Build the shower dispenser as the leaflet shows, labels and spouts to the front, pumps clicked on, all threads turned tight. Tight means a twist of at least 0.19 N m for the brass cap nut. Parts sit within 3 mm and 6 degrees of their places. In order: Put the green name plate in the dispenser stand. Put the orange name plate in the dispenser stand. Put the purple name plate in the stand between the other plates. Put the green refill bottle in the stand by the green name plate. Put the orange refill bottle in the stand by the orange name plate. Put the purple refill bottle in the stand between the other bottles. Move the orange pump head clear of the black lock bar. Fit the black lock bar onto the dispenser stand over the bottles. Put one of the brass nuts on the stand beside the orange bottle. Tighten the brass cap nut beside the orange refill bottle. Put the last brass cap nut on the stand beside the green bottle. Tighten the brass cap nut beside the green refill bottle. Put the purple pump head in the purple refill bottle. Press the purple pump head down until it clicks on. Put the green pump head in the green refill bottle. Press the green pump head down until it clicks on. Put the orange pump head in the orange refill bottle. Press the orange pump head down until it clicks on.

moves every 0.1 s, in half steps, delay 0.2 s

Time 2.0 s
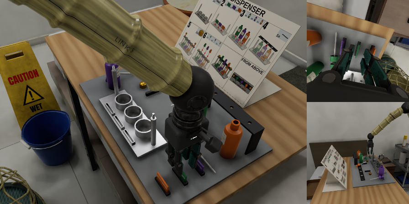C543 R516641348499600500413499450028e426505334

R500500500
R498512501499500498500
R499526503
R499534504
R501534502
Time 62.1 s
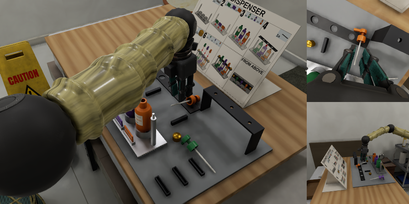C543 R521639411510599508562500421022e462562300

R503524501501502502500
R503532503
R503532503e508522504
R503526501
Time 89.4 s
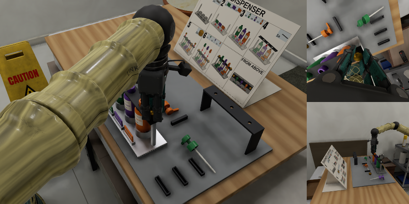C543 R499623375500600500472500404022e448554266

R499500503500606500500
R498500501500606500500e492476507
R499500503500608500500
R499500503500608500500e490472509
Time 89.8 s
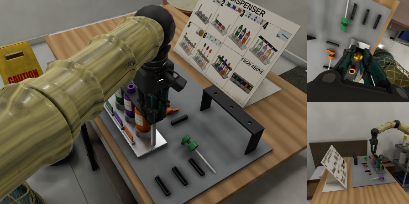C543 R499623375499600500412500452022e446548268

R499500503500608500500
R499500503500608500500e487468513
R499500503500606500500
R499500503500608500500e488468515
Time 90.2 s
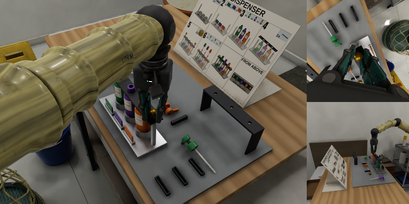C543 R499623375499600500405499531022e444542270

R499500503500606500500
R499500503500606500500e485464520
R499500503500608500500e484464522
R499500503500608500500
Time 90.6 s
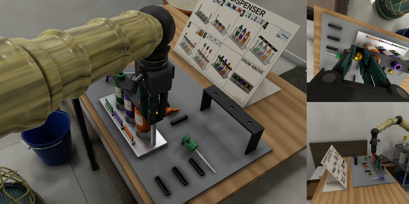C543 R499623375499600500456499590022e441535274

R499500503500606500500e482458527
R499500503500608500500e482460527
R499500503500606500500
R499500503500608500500e477454537
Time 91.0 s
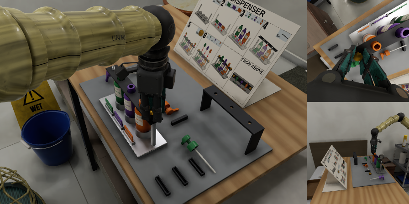C543 R499623375500600500535500594022e437526279

R499500503500608500500e477458539
R499498503500608500500
R499498503500608500500e471452552
R499498503500608500500e471456554
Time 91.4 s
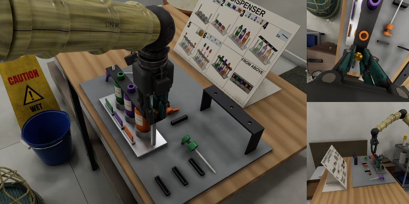C543 R499623375499600500592500540022e432517287

R499498503500596500500
R499498503500558500500e484474535
hold
R499498503500502500500
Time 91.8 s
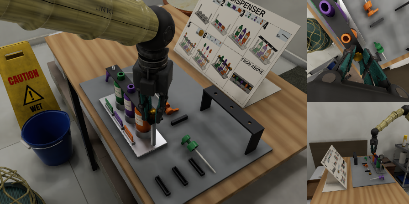C543 R499624375500600500593501464022e426507299

hold
R499498503500500500511
hold
hold
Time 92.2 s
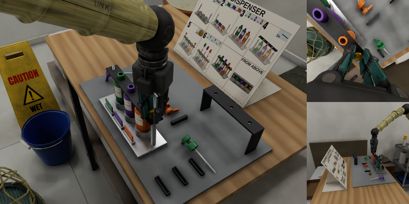C543 R499624375500600500590500456022e426505300

hold
R500500500500488500500
R500500500500450500500e515524468
R500500500500412500500e527540447
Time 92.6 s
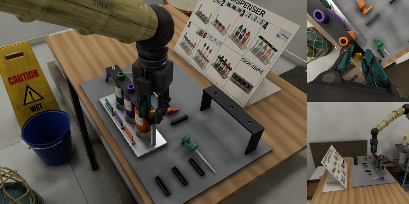C543 R499623375500600500590500456034e425505300

R499502498500396500500e529548442
R500500500500392500500e529548446
R499500503500394500500e529548453
R499500503500394500500e527548455
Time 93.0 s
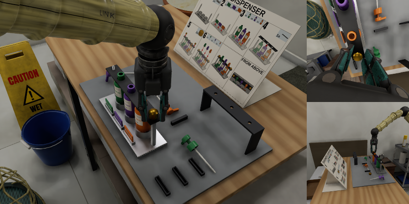C543 R499623375500600500600500510034e430512291

R500502500500392500500
R500502500500394500500e522546465
R498498501500392500500
R498500501500394500500e520544470
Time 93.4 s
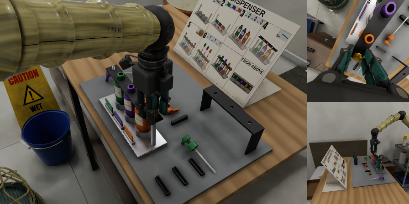C543 R499624375500600500562500578034e435522282

R500500500500392500500
R500500500500392500500e518542477
R499500503500392500500e518542479
R499500503500392500500
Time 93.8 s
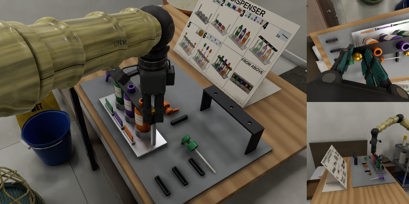C543 R499623375500600500487499599034e440532275

R500500500500392500500e514534485
R500500500500392500500e514538485
R500500500500394500500
R498500501499394498500e511530488
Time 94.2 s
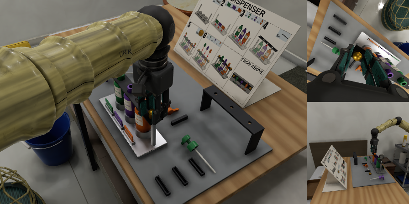C543 R498623375499600500419499559034e443540271

R499500503499392498500
R498500501500394500500e511532490
R500500500500392500500
R500500500500392500500e510528492
